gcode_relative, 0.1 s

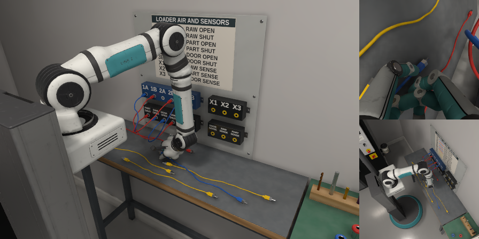R 521 37 906, 28 68 -68, 96 -14 25, 21, tips 0 -14 145, -14 4 120, 15 22 108, -9 11 146, 20 7 92. Base. Camera -322 -642 1646, 73 51 -46, 56 -83 -4

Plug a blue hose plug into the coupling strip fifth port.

G91 G1 X0.7 Y1.9 Z-2.9 A0.0 B0.0 C0.0 S20.8
